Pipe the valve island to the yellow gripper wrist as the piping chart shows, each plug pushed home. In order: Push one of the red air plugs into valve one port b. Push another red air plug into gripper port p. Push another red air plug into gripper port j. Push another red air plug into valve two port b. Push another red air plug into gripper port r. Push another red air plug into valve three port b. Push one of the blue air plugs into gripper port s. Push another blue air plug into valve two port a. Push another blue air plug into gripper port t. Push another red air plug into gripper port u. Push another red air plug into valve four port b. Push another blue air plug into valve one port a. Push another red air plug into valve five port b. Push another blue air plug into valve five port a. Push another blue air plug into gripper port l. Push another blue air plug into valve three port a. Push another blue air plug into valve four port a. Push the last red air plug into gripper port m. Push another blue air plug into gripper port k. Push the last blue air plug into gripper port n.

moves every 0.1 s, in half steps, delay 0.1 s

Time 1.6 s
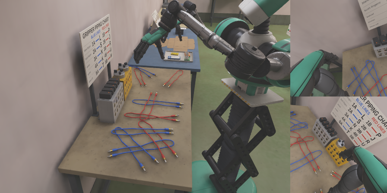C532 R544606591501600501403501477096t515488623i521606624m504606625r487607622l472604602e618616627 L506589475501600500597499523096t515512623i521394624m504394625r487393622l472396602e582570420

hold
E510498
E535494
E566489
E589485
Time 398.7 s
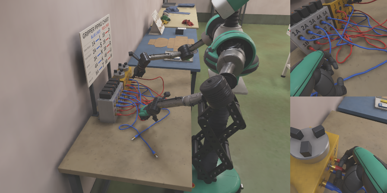C532 R480680603451586488517523596000t517538606i518560608m506545563r490543556l478542551e574637622 L510690498525594524571499430013t518472606i517433608m506457574r490460566l478461560e564599419

R488500502502502502500t504518488i504482488
R480498504502506502500t504520487i504481487
R471496506500506502500
R467498507
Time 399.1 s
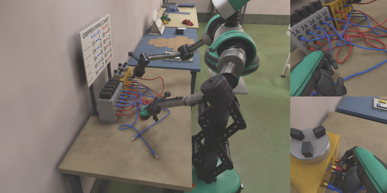C532 R478680603451586490520522596000t515538605i518561608m506545563r490543555l478542551e572636620 L511690498525594524571499430013t518472606i517433608m506457574r490460566l478461560e564599419

R471498506500502502500
R482498504
R494500501500498502500e500494508
R502500502500494500500
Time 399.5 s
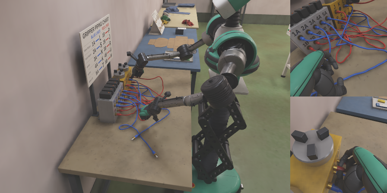C532 R477679603450586491520522595000t514539605i519561608m506545563r490543555l478542551e571636620 L511690498525594524571499430013t518472606i517433608m506457574r490460566l478461560e564599419

R506500501500494500500
R508500498500494500500
hold
hold
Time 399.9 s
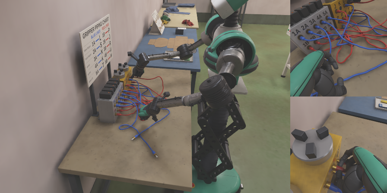C532 R478680603450586489517522596000t516538605i519561608m506545563r490543555l478542551e573636622 L510690498525594524571499430013t518472606i517433608m506457574r490460566l478461560e564599419

hold
hold
Rt502513492i502487492 L500486498502498500500
Rt500503498i500496498 L496470493502494500500
R504498499t500499500i500501500 L486450480504486497500
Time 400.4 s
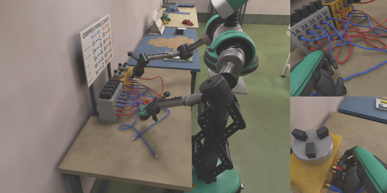C532 R478680603450586489517522596000t516538605i519561608m506545563r490543555l478542551e573636622 L510688498525594525572500431013t518472606i517433608m506457574r490460566l478461560e565598418

R506498499t500498500 L471436465505474495500
R510494498500498500500t500498500i500502500 L455426448509462494500
R518488496500494502500t500497501i500502500 L447424437513454491500
R531474494501490506500i500503500 L444426436515452493500
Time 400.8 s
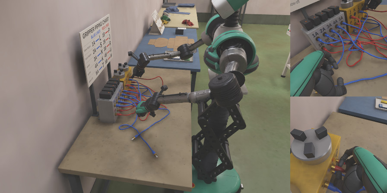C532 R480678603450586488515522596004t516535606i519563608m506545563r490543555l478542551e574636624 L501672488521591537588500452012t518472606i517433608m506457574r490460566l478461560e574593414

R543464491502484508500t500499500i500501500 L449432439513456495500
R553460477502478508500t500495500i499503500m500499504r500498504l501498502 L462448455509466496500
R555462458503472505500t501494500m500499506l500499503 L474464471508478498500
R545474432507466503500m500500506r500498507l501498506e518500517 L487482486504488499500
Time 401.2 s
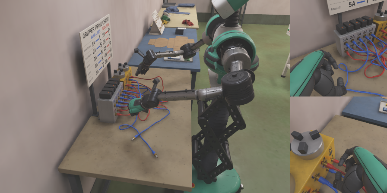C532 R489671599447583482501522598008t516532606i518566608m506544565r490542557l478541552e583637631 L492662479513587547597499475012t518472606i517433608m506457574r490460566l478461560e579591412

R532486406508462500500m500500506l500499504e497500496
R525494389510460498500m500500505r500500503e483504477
R523498381512460498500t500499500m500499504r500500502l500500502e475508466 L498502500
R523502379512460500500r500500502e474508460
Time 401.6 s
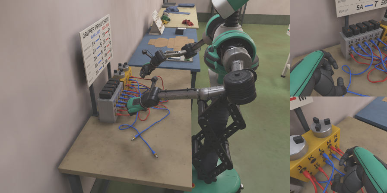C532 R496668578454585474474515595012t517528606i518567608m506544572r490541563l478540557e580638628 L491660478511587549598500478012t518472606i517433608m506457574r490460566l478461560e580590412

R523504379511460502500l500500502e473508456 L500500500
R523504381509460502500m500500501r500500502e474506454
R523508381509460504500e476506454
R522506385509462506500e476502454
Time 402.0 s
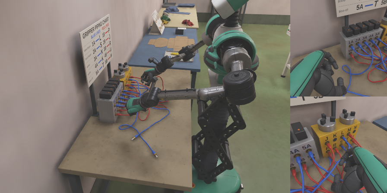C532 R502669552461586468447507585013t517528606i518567608m506543574r490541565l478540559e574640618 L491660478511587549598500478012t518472606i517433608m506457574r490460566l478461560e580590412

R520506396507466507500l501499501e479502455
R515506422505474505500e485502464
R510504447503482504500e491500477
R505500474
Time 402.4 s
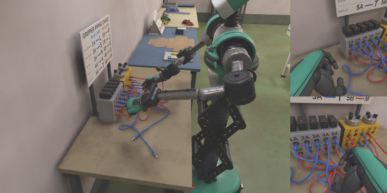C532 R506670533464587465430500571013t517528606i518567608m506543574r490541566l479539560e571640610 L491660478511587549598500478012t518472606i517433608m506457574r490460566l478461560e580591412

R503500493500496500500
R500500502
hold
hold
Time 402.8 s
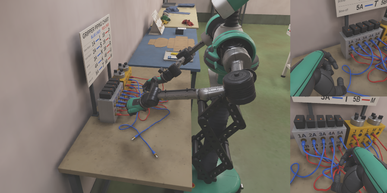C532 R506670531465587464428500569013t517528606i518567608m506543574r490541566l479539560e571640610 L491660478511587549598500478012t518472606i517433608m506457574r490460566l478461560e580590412

hold
B500502500
B500507500
B500515500
B500523500
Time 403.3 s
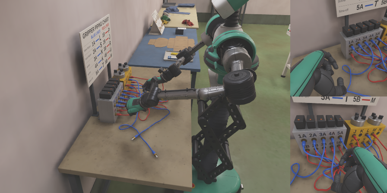C532 R506670529465586464428500569013t517528606i518567608m506543574r490541566l479539560e570640607 L491660477511587548598500478012t518472606i517433608m506457574r490460566l478461560e579590409

B499531501
B499538501
B499543500
B500546500
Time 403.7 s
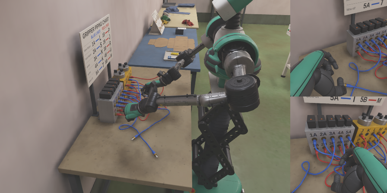C532 R503670515465587464428500569013t517528606i518567608m506543574r490541566l479539560e567640592 L488660462511587549598500478012t518472606i517433608m506457574r490460566l478461560e577590394

B500548501
B499550501
B499550500
B499549500
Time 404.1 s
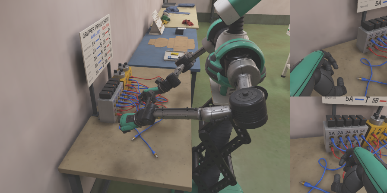C532 R499670492466587464428500569013t517528606i518567608m506543574r490541566l479539560e564640571 L484660439511587549598500478012t518472606i517433608m506457574r490460566l478461560e573590374

B499545501
B499541501
B500535501
B500528500
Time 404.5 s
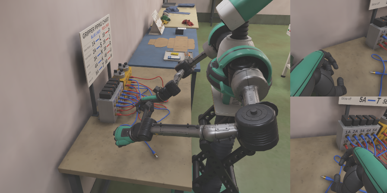C532 R497670475466587464427500569013t517528606i518567608m506543574r490541566l479539560e560640553 L482660422511586549598500479012t518472606i517433608m506457574r490460566l478461560e570590356

B500520500
B500513500
hold
hold
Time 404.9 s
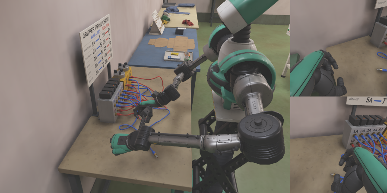C532 R495670467466587464427500569013t517528606i518567608m506543574r490541566l479539560e559640547 L480661415511586549598500479012t518472606i517433608m506457574r490460566l478461560e569590350

hold
hold
hold
hold
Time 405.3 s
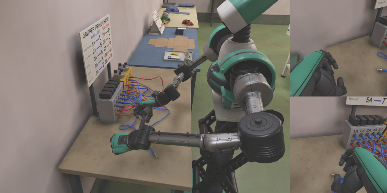C532 R495670468466587464427500569013t517528606i518567608m506543574r490541566l479539560e559640548 L480660415511587549598500479012t518472606i517433608m506457574r490460566l478461560e569590350

hold
hold
hold
R498518511500498500500
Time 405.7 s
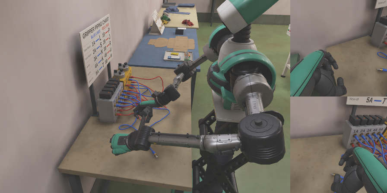C532 R495670468466587464427500569013t517528606i518567608m506543574r490541566l479539560e559640548 L480660415511587549598500479012t518472606i517433608m506457574r490460566l478461560e569590350

R493538518500496500500
R489564529500494500500
R488582533500492500500e522506530
R491586526500494500500e518508519
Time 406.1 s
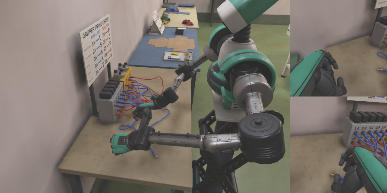C532 R493683473467587463424500566013t517528606i518567608m506543574r490541566l479539560e563641553 L480660415511587549598500479012t518472606i517433608m506457574r490460566l478461560e569590350

R495576515500496500500e515510505
R499558506e512512498
R500536502e507506496
R502516500
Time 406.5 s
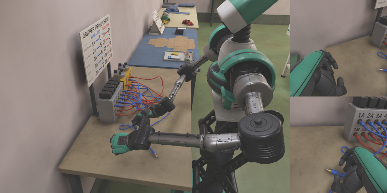C532 R493696475468587462423500564013t517528606i518567608m506543574r490541566l479539560e566643553 L480660415511587549598500479012t518472606i517433608m506457574r490460566l478461560e569590350

hold
R500500500
hold
hold
R496506501
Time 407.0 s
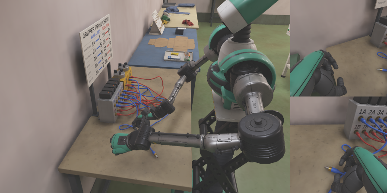C532 R493696475468587462423500564013t517528606i518567608m506543574r490541566l479539560e566643552 L480660415511587549598500479012t518472606i517433608m506457574r490460566l478461560e569590350

R492516500498502500500
R488526500498504500500
R485530499498504500500
R490528500498502500500
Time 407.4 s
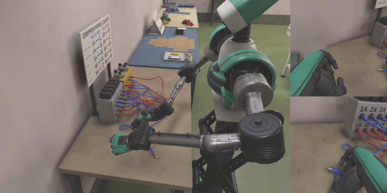C532 R490701475467586462425501566013t517528606i518567608m506543574r490541566l479539560e566644550 L480660415511587549598500479012t518472606i517433608m506457574r490460566l478461560e569590350

R494524501t500503500i500497499
R498516500t500505500i500495500
R500512500i500495500
Ri500495500
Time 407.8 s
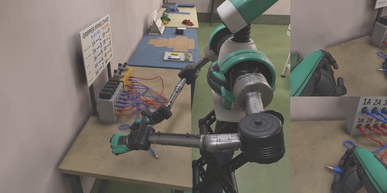C532 R489705475467586461425501566008t517530606i518564608m506543574r490541566l479539560e566645548 L480660415511587549598500479012t518472606i517433608m506457574r490460566l478461560e569590350

Rt500502500i501495500
Rt500502500i501495500
Rt500503500i501495500
Rt500499499i500499499
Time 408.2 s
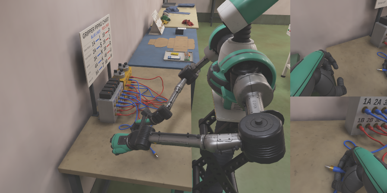C532 R489705475467586462425501566004t518532607i519558608m506543574r490541566l479539560e566645548 L480660415511587549598500479012t518472606i517433608m506457574r490460566l478461560e569590350

Rt501508496i501491495m500500498r500500499l500500499
R500504500t502517491i503484490m500500497r500500497l500500497
R500500500t503522487i505480486m500500497l501500497
R502492500m500500497r500500497
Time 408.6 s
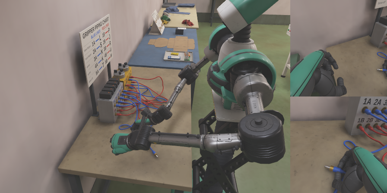C532 R489705475467586462425500566001t518534606i519557608m506544572r490541564l479539557e566645548 L480660415511587549598500479012t518472606i517433608m506457574r490460566l478461560e569590350

R502472500t503522487i505480486m500500497r500500497l501501497e494492509
R502452500t502520488i504481487m500500497r500500497e489488514
R501434504500502500500t502516491i504484490m500500497r500500497l500500498e489486518
R502426512500504498500t501511494i502488493m500500497r500500497l500500498e492486522
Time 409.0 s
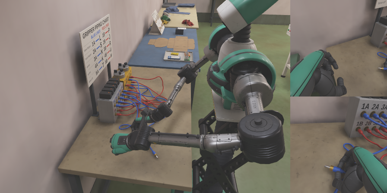C532 R489698475467586461425501566001t518535607i518557608m506544568r490541561l479540555e565643551 L480660415511587549598500479012t518472606i517433608m506457574r490460566l478461560e569590350

R502426532500510498500m500500497l500500498e498484529
R505436556500516498500t502514492i503486491m500500497r500501497l500501498e505486538
R508448580498524500500t502516490i501484489m500500497e515486548
R509458596498528500500t503518489i502482488m500501498l500501499e520488551
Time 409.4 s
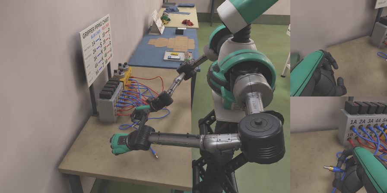C532 R490683484464586464431502573001t517534607i519557608m506544565r490541558l479540552e566640559 L480660415511587549598500479012t518472606i517433608m506457574r490460566l478461560e569590350

R510462602500530498500t503520488i505480487r499501499l500501499e524486550
R510462602499530496500t503522486i505479485m500501499e524486548
R507460600500532498500r499501499l500501499e523482546
R510462602500532498500r500501499e525482544
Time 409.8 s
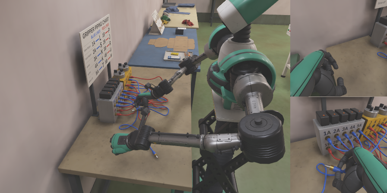C532 R492675505458586472449503586001t518535607i518557609m506545563r490542557l478541551e571637570 L480660415511587549598500479012t518472606i517433608m506457574r490460566l478461560e569590350

R510462602498532498500e527480544
R508468604498532498500e528480541
R509478606500532498500e530480539
R509486606500532498500e532480537
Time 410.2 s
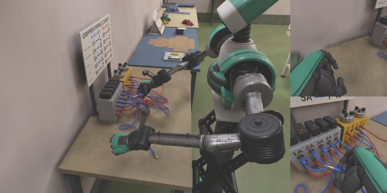C532 R493667530453587482473505596001t518535607i518557609m506545562r490543556l478542551e577632579 L480660415511587549598500479012t518472606i517433608m506457574r490460566l478461560e569590350

R509494606498532500500e532480537
R509498606498532500500e533480534
R511500608498534500500e532480528
R509498608498534500500e527478525
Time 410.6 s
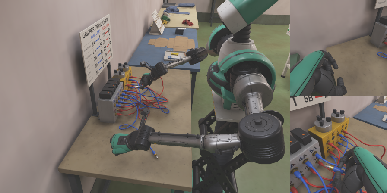C532 R494667551450586491493507600001t518535607i518557609m506545562r490543556l478542551e584628586 L480660415511587549598500479012t518472606i517433608m506457574r490460566l478461560e569590350

R509500606498532498500
R505502601498530498500
R491506587500526500500
R475512568500520500500
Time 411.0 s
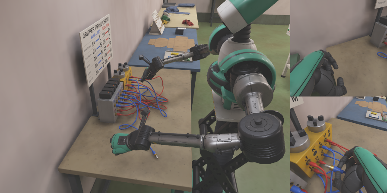C532 R495668575450586502518508598001t518535607i518557609m506545562r490543556l478542551e588625590 L480660415511587549598500479012t518472606i517433608m506457574r490460566l478461560e569590350

R457522543500510500500
R449532522
R457538510
R470538504e478510484
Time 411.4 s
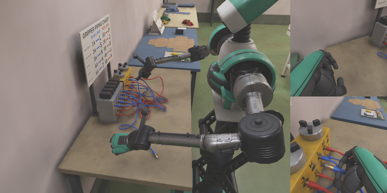C532 R485674582450587504523508597001t518535607i518557609m506545562r490543556l478542551e582628586 L480660415511587549598500479012t518472606i517433608m506457574r490460566l478461560e569590350

R484532501e486506491
R492522502
hold
R500502500
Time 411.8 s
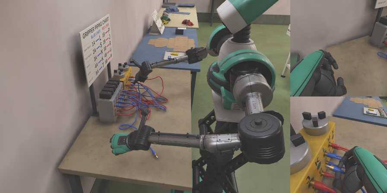C532 R483679582450587504523508597001t518535607i518557609m506545562r490543556l478542551e581629584 L480660415511587549598500479012t518472606i517433608m506457574r490460566l478461560e569591350

hold
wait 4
R496500501499498496500
R490502500498496490500
R484504501498494488500
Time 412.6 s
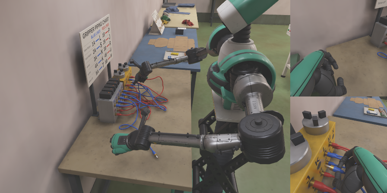C532 R483679582452588504522508597001t518535607i518556609m506545562r490543556l478542551e579629584 L480660415511587549598500479012t518472606i517433608m506457574r490460566l478461560e569591350

R480504502498494488500
R478502504497500496500
R478500504501504504500
R482498503502506508500
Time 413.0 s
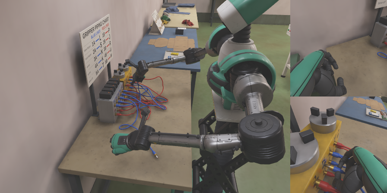C532 R479680583456590502521508597001t518535607i518556609m506545562r490543556l478542551e575629581 L480660415511587549598500479012t518472606i517433608m506457574r490460566l478461560e569591350

R487498505502506508500
R489498504501504506500
hold
hold
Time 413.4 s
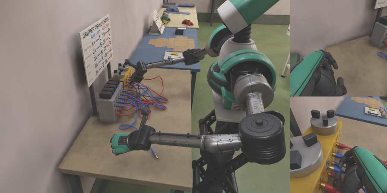C532 R477680583453588504524508597001t517535607i518557609m506545562r490543556l478542551e574629580 L481660415511587549598500479012t518472606i517433608m506457574r490460566l478461560e569591350

hold
R489498504500502502500
R480498504500504502500
R473498505500506500500
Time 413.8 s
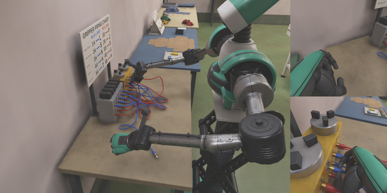C532 R476680583452588505525508596001t515535606i518557609m506545562r490543556l478542551e573629579 L481660415511587549598500479012t518472606i517433608m506457574r490460566l478461560e569591350

R468500504i505478484
R469502506
hold
R488504502
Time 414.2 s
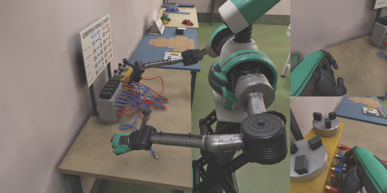C532 R474679584453588506527508596001t513535606i518557609m506545562r490543556l478542551e571629578 L481660415511587549598500479012t518472606i517433608m506457574r490460566l478461560e569591350

R498504500500498502500
R502504500500496500500
R506504499500496500500
R504502499500496500500
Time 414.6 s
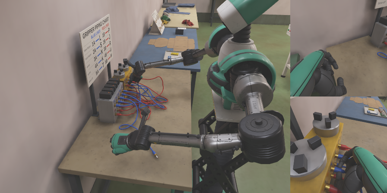C532 R475679583452588505525508597001t515535606i519557609m506545562r490543556l478542551e573630579 L480660415511587549598500479012t518472606i517433608m506457574r490460566l478461560e569591350

hold
hold
Rt503517490i503482488
Rt501506497i501493497
R502502500t500499500i500501500
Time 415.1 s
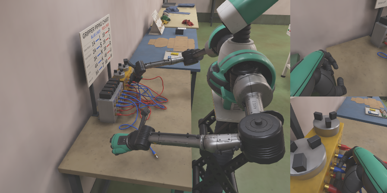C532 R475680583452588505524508597001t516535607i519557609m506545562r490543556l478542551e573629579 L480660415511587549598500479012t518472606i517433608m506457574r490460566l478461560e569591350

hold
Rt500498500i500502500
Rt499497500i499503500
Rt500494500i499508499m500500502r500499501l500499501
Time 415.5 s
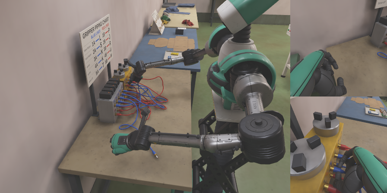C532 R475679583452588504524508597003t516534606i519558610m506545562r490543556l478542551e574629580 L480660415511587549598500479012t518472606i517433608m506457574r490460566l478461560e569591350

Rt500492501i498509498m500499506r500497503
Rt501491502i499509499m500498507r500498506l500499504
Rt500491501i498508500m500499507r500499504l501497505
Rt500492501m500500506r500500503l501499506
